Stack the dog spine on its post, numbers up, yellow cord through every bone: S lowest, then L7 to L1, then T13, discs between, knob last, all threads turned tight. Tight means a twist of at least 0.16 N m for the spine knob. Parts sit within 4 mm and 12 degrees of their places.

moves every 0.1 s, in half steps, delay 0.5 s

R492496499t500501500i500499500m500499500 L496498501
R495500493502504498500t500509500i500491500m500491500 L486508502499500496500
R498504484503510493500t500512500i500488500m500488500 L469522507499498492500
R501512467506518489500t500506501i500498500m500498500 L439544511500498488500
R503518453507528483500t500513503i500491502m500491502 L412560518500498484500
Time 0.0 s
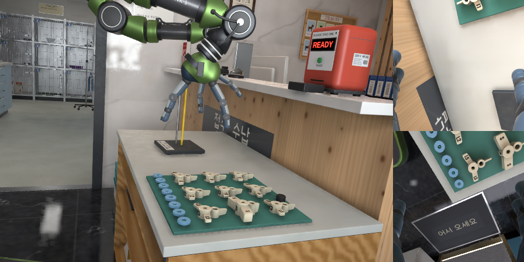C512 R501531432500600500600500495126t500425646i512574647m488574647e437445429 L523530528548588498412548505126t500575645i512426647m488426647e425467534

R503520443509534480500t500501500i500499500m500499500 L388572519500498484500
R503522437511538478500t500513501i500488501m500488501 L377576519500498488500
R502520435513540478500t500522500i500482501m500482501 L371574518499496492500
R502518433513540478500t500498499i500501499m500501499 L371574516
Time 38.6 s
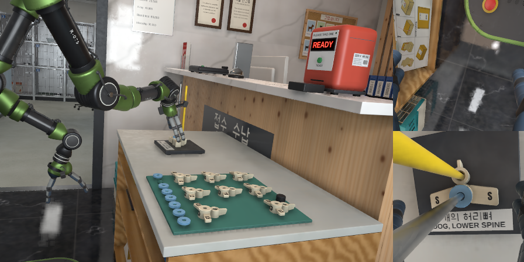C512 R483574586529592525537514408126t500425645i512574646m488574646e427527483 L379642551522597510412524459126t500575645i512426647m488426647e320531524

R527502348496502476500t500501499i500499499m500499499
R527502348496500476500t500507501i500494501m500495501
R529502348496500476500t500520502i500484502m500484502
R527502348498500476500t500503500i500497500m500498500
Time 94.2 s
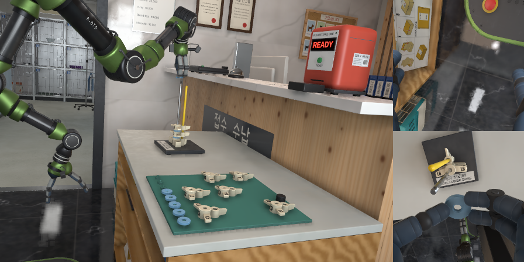C512 R484514580508600505529503404017t500482629i512514630m488518630e442506499 L379642551522597510412524459126t500575645i512426647m488426647e320531524

hold
hold
hold
hold
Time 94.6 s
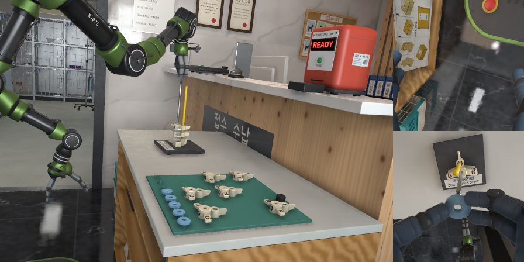C512 R484513586509599507532503405017t500482629i512514630m488518630e443501503 L379642551522597510412524459126t500575645i512426647m488426647e320531524

R499498494
hold
hold
hold
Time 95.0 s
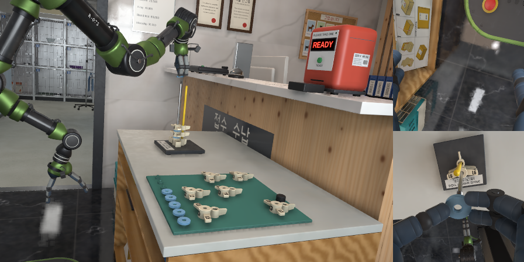C512 R484513586509599507532504405017t500483629i512515631m488518631e443501504 L379642551522597510412524458126t500575645i512426647m488426647e320531524

hold
R502506500
R506516501
R508522501
R506524499
R502528498502500498500
R497532496503498495500
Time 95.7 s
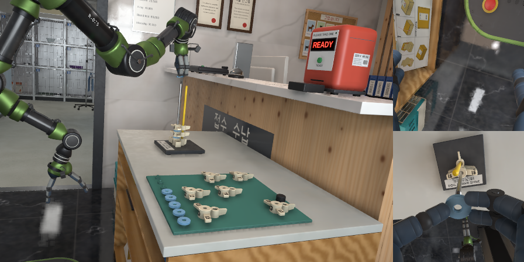C512 R484514586509599507532504405017t500483629i512515631m488518631e443501503 L379642551522597510412524459126t500575645i512426647m488426647e320531524

R497538496509498491500
R497540496514498486500
R497542494517498481500
R495544495519498479500
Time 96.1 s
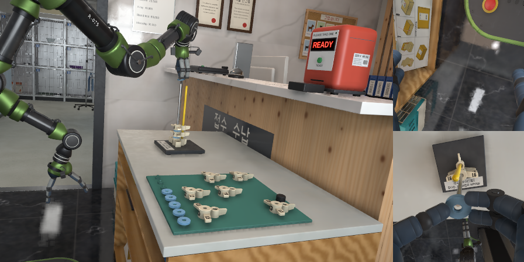C512 R485517587509599507532504405017t500483629i512515631m488518631e443502503 L379642551522597510412524459126t500575645i512426647m488426647e320531524

R495544495519498479500
R495548495517498479500
R495558495516498483500
R497572496510498486500
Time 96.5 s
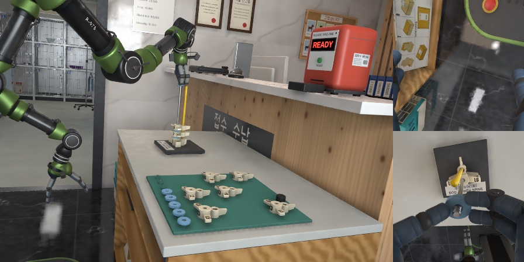C512 R485523587514598512533506406017t500483629i512515631m488518631e441507500 L379642551522597510412524459126t500575645i512426647m488426647e320531524

R497592496507498493500
R497608496
R497618496i500498498
R497618496
